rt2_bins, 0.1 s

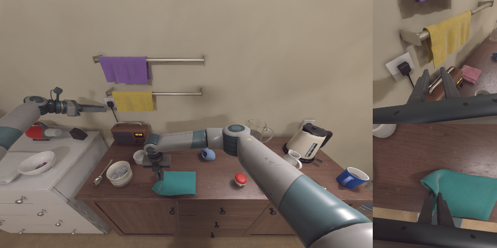R 534 144 163, 0 -1 -100, 0 -100 1, 10. L 817 512 438, 66 -62 -42, -68 -73 0, 30. Base. Head 0 35. Camera 145 4 801, 82 0 -58, 0 -100 0

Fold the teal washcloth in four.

0 128 123 132 131 128 127 239 128 128 128 128 128 128 195 128 128 128 128 128
